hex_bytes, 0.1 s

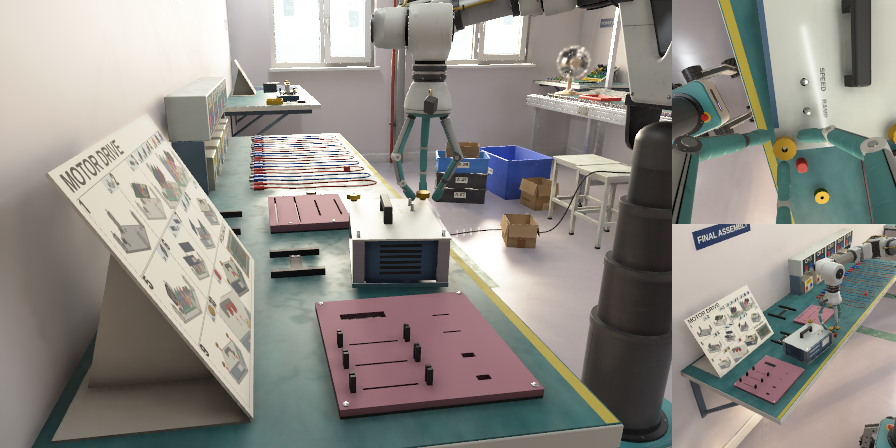R 161 263 959, -1 100 0, -81 -1 59, 35, tips 0 -24 199, 21 12 199, -21 12 199. Base. Camera 361, 0 32 95, 100 1 0

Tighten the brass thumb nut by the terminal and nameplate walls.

8007FC7F680381A526CC7800800800800800800800800800800800800
